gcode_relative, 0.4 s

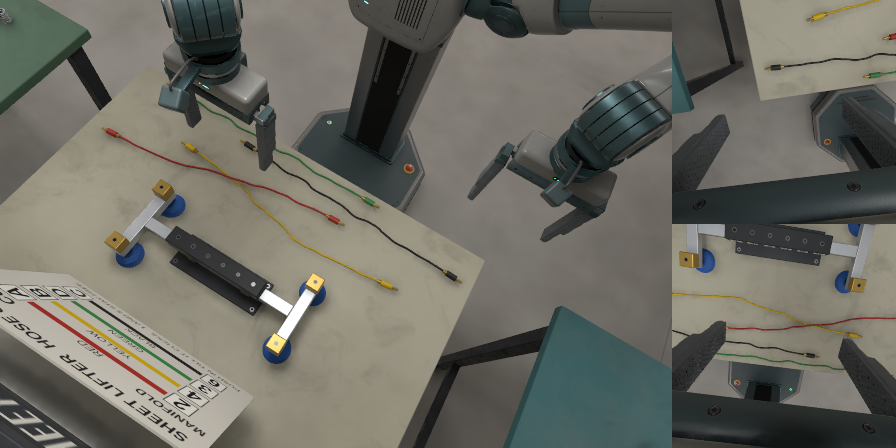R 685 -30 346, 0 0 -100, 0 -100 0, 128. L 517 421 313, 0 0 -100, 0 -100 0, 128. Base. Camera 962 258 949, -38 -11 -92, -51 85 11

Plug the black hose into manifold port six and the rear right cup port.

T1 G91 G1 X2.1 Y-0.5 Z-1.1 A0.1 B0.1 C0.0 S128.0
T2 G91 G1 X2.0 Y-0.5 Z-0.7 A0.1 B0.1 C0.0 S128.0
M100 (base) 0.2 -0.1 0.1
